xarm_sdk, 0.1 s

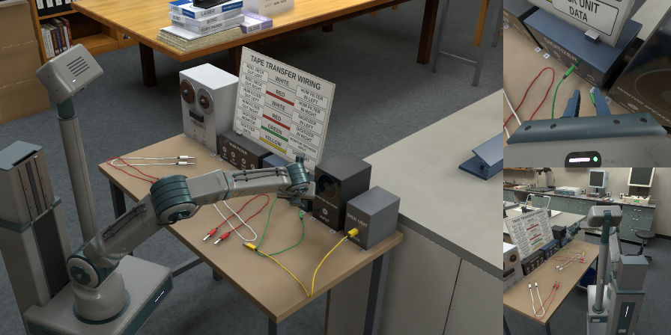R 498 451 76, -18 63 -76, 96 28 1, 25. Base. Camera 976 -922 1086, -36 77 -53, 91 41 -1
arm.set_servo_cartesian([497.8, 451.3, 75.9, 179.5, -41.0, 106.4])
arm.set_gripper_position(196)
base.move(0.0, 0.0, 0.0)

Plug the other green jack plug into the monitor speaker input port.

arm.set_servo_cartesian([510.0, 451.1, 46.5, 179.0, -42.5, 113.2])
